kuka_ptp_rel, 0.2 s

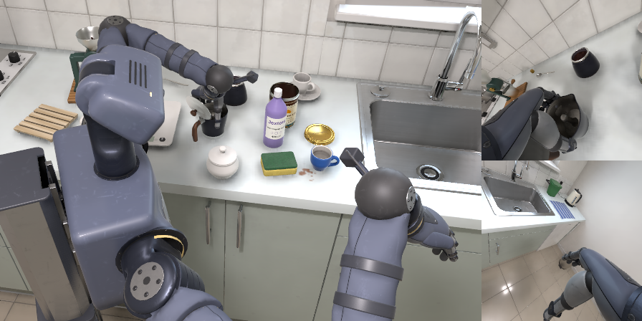R joints 119 71 -74 113 -89 98 -139, 449 -328 309, 0 0 -100, 100 0 0, 96, tips 15 -12 123, 21 106 124, 4 106 125, -13 107 122, -28 104 102. L joints 131 75 -134 130 71 -109 138, 379 419 69, 0 0 -100, -1 -100 0, 79, tips 15 -2 125, 21 -100 126, 4 -92 126, -13 -91 122, -28 -93 108. Torso joints 667. Base. Camera 4 -655 948, 30 67 -68, 93 -37 3

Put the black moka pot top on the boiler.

R: PTP_REL {A1 -0.01, A2 0.05, A3 0.00, A4 0.00, A5 0.01, A6 -0.02, A7 -0.04}
L: PTP_REL {A1 0.00, A2 -0.04, A3 0.02, A4 0.03, A5 0.04, A6 -0.02, A7 0.05}
L: GRIP(61.9)
L: SET_thumb({thumb_x 0.2, thumb_y -2.6, thumb_z -1.3})
L: SET_index({index_x -0.1, index_y 3.5, index_z -0.6})
L: SET_middle({middle_x 0.6, middle_y 2.9, middle_z -0.4})
L: SET_ring({ring_x 0.0, ring_y 0.9, ring_z 0.0})
L: SET_little({little_x -0.1, little_y 1.0, little_z 0.9})
